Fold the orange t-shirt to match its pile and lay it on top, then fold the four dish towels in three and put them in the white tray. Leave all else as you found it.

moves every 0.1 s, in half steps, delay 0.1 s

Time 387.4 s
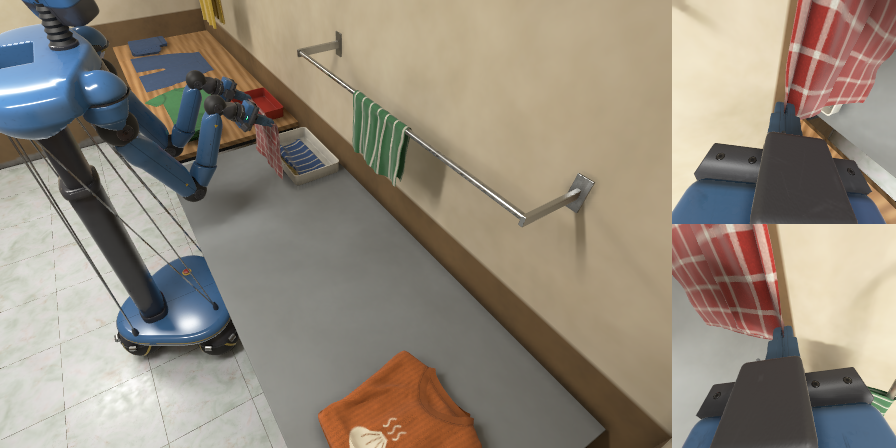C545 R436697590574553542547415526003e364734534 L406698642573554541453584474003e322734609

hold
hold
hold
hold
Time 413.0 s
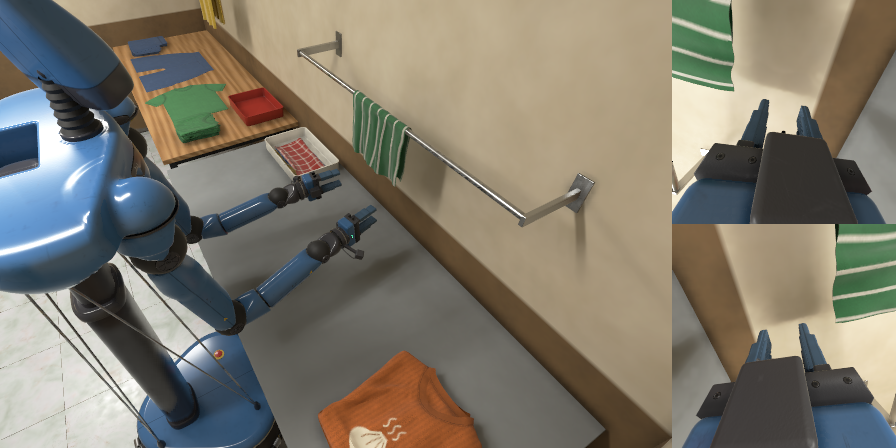C545 R529720485577483562487401489042e422740399 L502720534592482534517598506042e373740487

R506468501521500472500 L508466499513500467500
R506468499521500472500 L508468499513500467500
R506468499522500474500 L510468499511500469500
R506470499520500476500 L508470499511500469500
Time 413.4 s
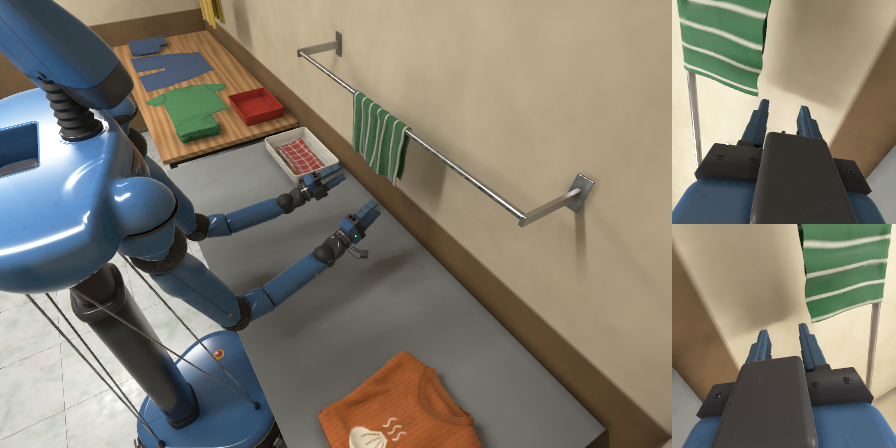C545 R530713485571457556466410474042e427738403 L504713534585457531541590514042e380738489

R506472499520502476500 L508472499509500471500
R504474500516502478500 L506474497508502475500
R504478500512500483500 L504478498508502479500
R502488498509500491500 L502486500505500487500
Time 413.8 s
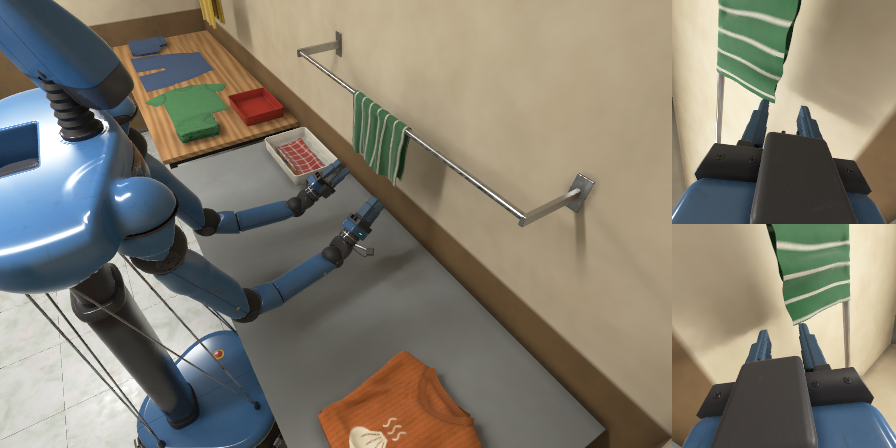C545 R532707485562439549452421463042e433735408 L505707534574438527558579520042e388734492

hold
R498498500
hold
hold
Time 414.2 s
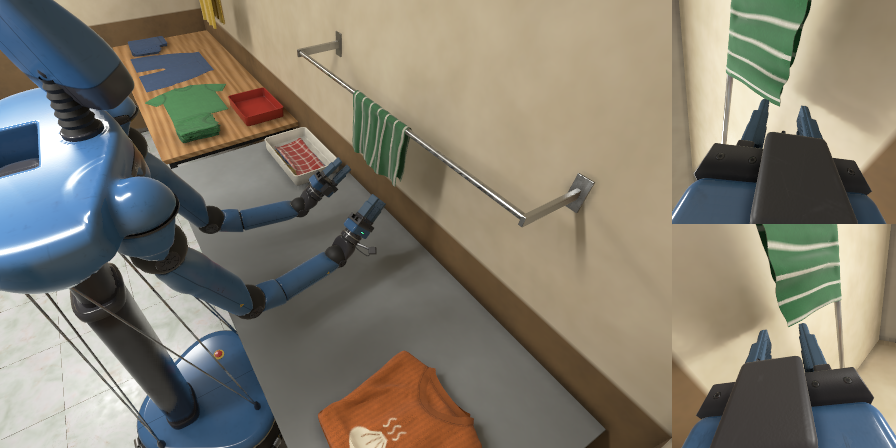C545 R532706485561436547450423460042e434735408 L506706534572435526561576521042e389734492

hold
R504492504500500498495 L502494502502500500495
R509484507 L504486502502500498500
R511480509502500498500 L506482503
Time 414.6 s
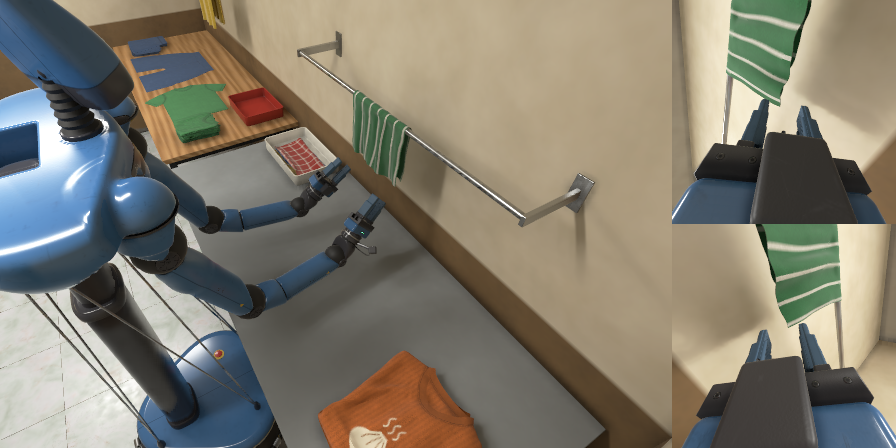C545 R533705486560435547449424460041e435734409 L506705534572435525561576522042e389733493

R513478509504500496500 L508482503502500498500
R515478511 L511478505502500496500
R515476511502500498500 L511478507502500496500
R517478510502500496500 L513478507
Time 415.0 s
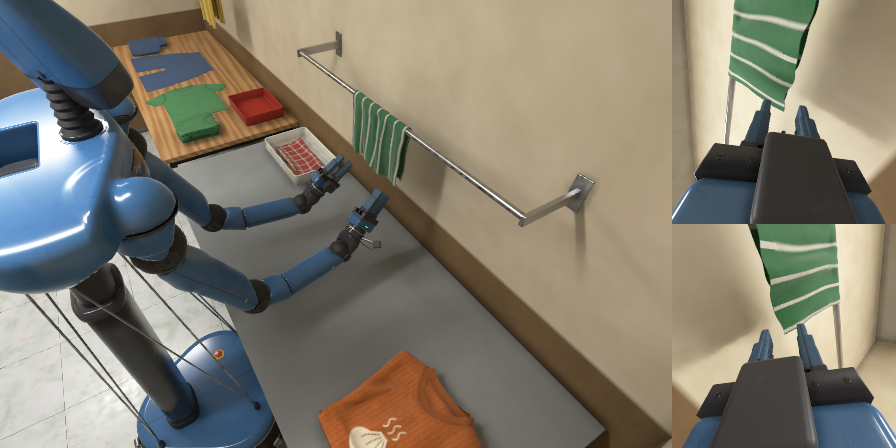C545 R536700488559433546447425459037e439731412 L508701535570433525563574522037e392732494

R517478510504500496500 L515480509502498498500
R517480510 L517480510502498496500
R517480512502500498500 L517482512502500496500
R515480509 L515480511
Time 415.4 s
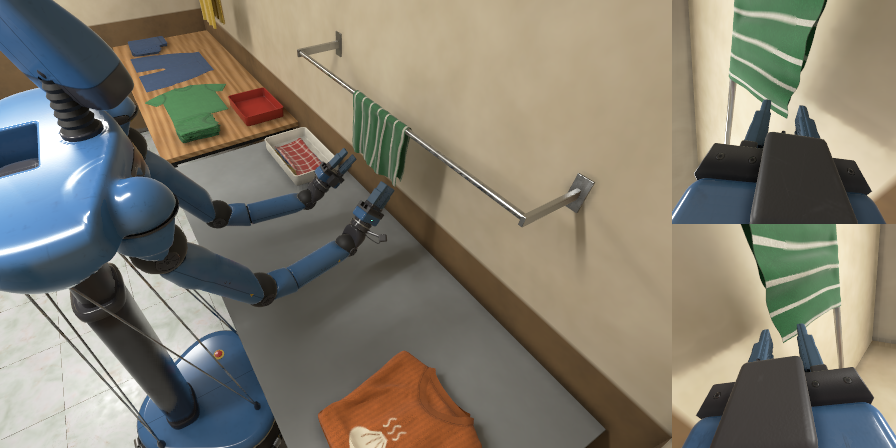C545 R540696490557431545446428458037e444728416 L512697537568431524565572524037e398728496

R513482507502500498500 L513480509500498498500
R509482505 L509482505
R506482503 L506482501502500498500
R502482502 L502482502
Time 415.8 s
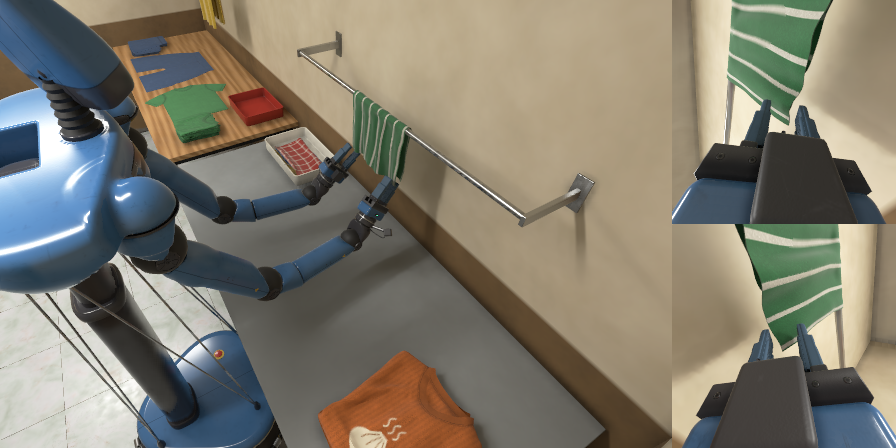C545 R542692492556430544445429457037e446726417 L514693539567430525566571524037e401726497

R502484500500502498500 L500484502
R500492500 L500492500
hold
hold
